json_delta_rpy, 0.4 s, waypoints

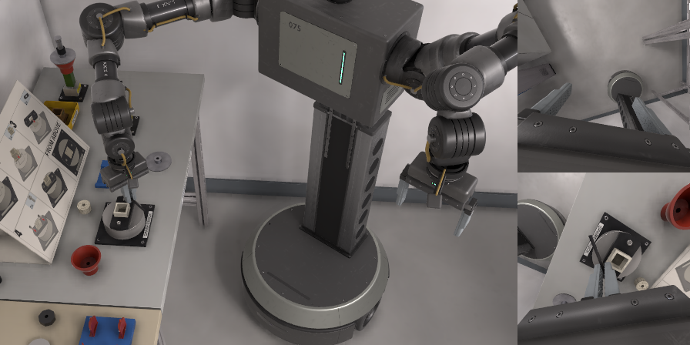R 551 -282 103, 4 3 -100, 97 -24 3, 6. L 414 445 464, 0 0 -100, 0 -100 0, 110. Camera 1184 621 1413, -52 -39 -76, -60 80 0

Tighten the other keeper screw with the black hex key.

{"right": {"position": {"x": 11.4, "y": -2.9, "z": -1.1}, "rotation": {"roll": -0.4, "pitch": -0.4, "yaw": -14.4}, "grip": 0.00}, "left": {"position": {"x": 1.3, "y": 0.3, "z": -0.3}, "rotation": {"roll": 0.0, "pitch": 0.1, "yaw": 0.0}}}
